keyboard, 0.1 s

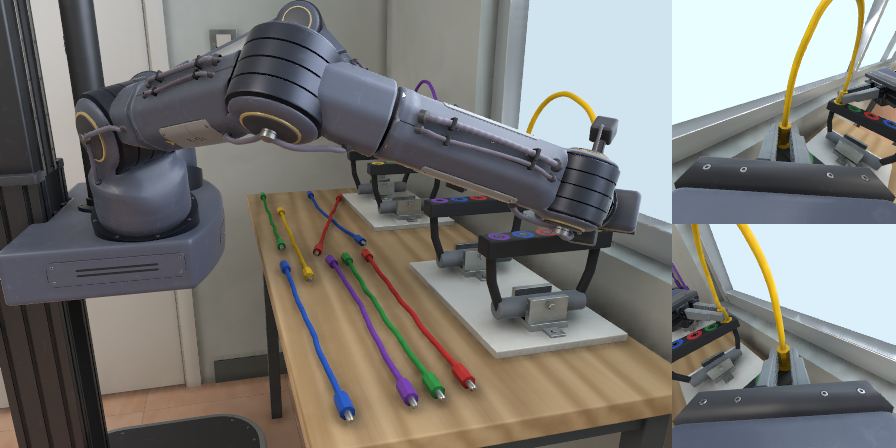R 355 211 700, 50 37 79, 84 1 -54, 15. L 310 211 905, 81 26 -52, -54 0 -84, 15. Base. Camera 376, 0 30 96, 100 1 0

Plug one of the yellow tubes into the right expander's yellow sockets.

R> z12 L> z12
